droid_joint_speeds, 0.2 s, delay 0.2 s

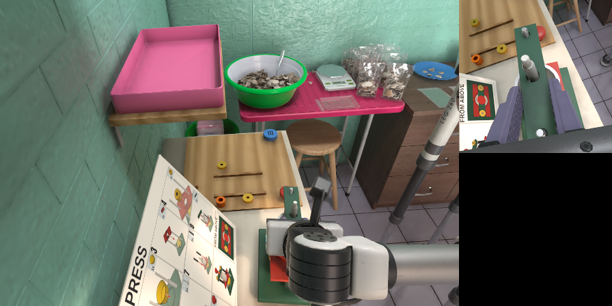R joints -62 85 77 71 50 105 89, 743 131 198, -23 -71 -66, -95 31 -1, 29. Torso joints 608. Base. Camera 919 443 678, -15 -74 -65, -97 23 -5

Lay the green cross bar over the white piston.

[0.00, -0.04, 0.03, 0.01, 0.04, -0.02, 0.03, 0.82, 0.000, 0.000, 0.000, 0.00]
